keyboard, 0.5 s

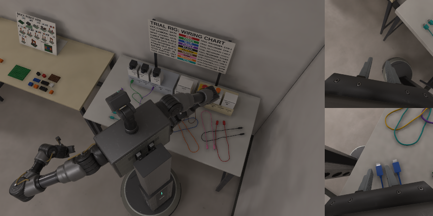R -27 1841 779, -48 87 -14, -27 0 96, 34. L -643 1664 583, -9 93 37, 97 0 23, 36. Base. Camera 1874, -1 88 48, 100 1 0

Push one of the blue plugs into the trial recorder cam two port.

R> f10 s1 x34
